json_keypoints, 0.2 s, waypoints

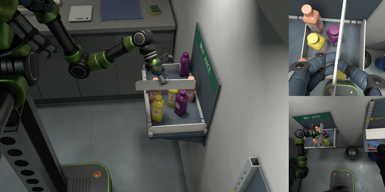R 219 -250 1704, 63 20 -75, 11 -98 -17, 126, tips 0 -75 146, 12 74 147, -12 74 147. L 578 88 1174, 44 3 -90, -1 -100 -4, 0, tips 0 7 144, 12 -7 146, -12 -7 146. Base. Camera 400 -858 2090, 6 68 -73, 100 -9 0
{"right": {"points": [143.0, -274.5, 1793.5, 210.4, -178.5, 1716.2, 227.0, -321.5, 1691.1], "thumb": [0.0, -74.8, 145.6], "index": [11.5, 73.6, 146.7], "middle": [-11.5, 73.6, 146.7]}, "left": {"points": [524.7, 84.6, 1282.0, 577.7, 78.4, 1174.1, 577.9, 98.4, 1174.9], "thumb": [0.0, 7.1, 143.6], "index": [11.5, -7.2, 146.1], "middle": [-11.5, -7.1, 145.9]}, "base": [0.0, 0.0, 0.000]}

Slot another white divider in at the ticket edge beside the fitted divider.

{"right": {"points": [142.3, -273.9, 1793.6, 209.8, -178.0, 1716.3, 226.4, -321.0, 1691.4]}, "left": {"points": [510.3, 149.8, 1285.9, 562.6, 146.6, 1177.5, 562.7, 166.5, 1178.8], "thumb": [0.0, -20.5, 125.3], "index": [11.5, 16.8, 132.1], "middle": [-11.5, 16.2, 132.9]}}
